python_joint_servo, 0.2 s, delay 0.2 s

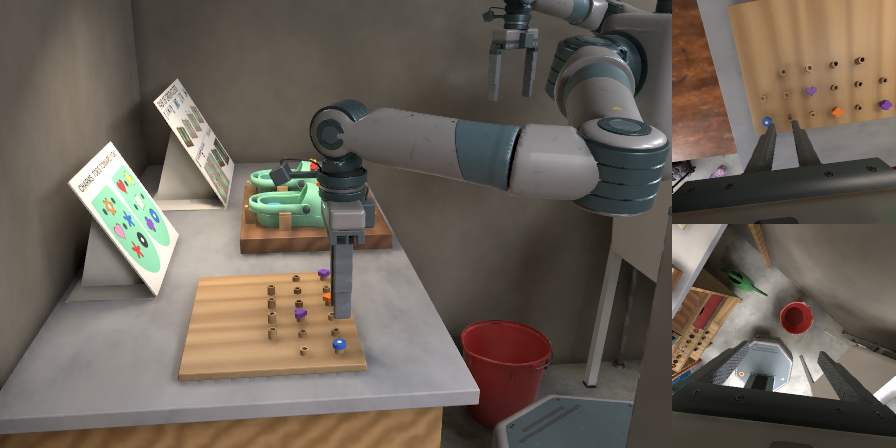R joints 99 33 -79 115 -76 101 -96, 507 -124 248, 0 0 -100, 0 -100 0, 128. L joints 102 134 -96 105 -97 94 -149, 88 760 72, 1 0 -100, 86 -51 1, 30. Torso joints 655. Base. Camera -581 1276 501, 75 -57 -34, -60 -80 0
right.servo_j([1.721, 0.584, -1.370, 2.015, -1.331, 1.769, -1.674])
right.gripper.move(0.128)
left.servo_j([1.781, 2.335, -1.683, 1.839, -1.698, 1.639, -2.602])
left.gripper.move(0.030)
torso.move(0.655)
base.move(0.000, 0.000, 0.000)

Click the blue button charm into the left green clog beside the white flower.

right.servo_j([1.721, 0.585, -1.371, 2.015, -1.332, 1.769, -1.675])
left.servo_j([1.784, 2.359, -1.707, 1.760, -1.719, 1.612, -2.701])
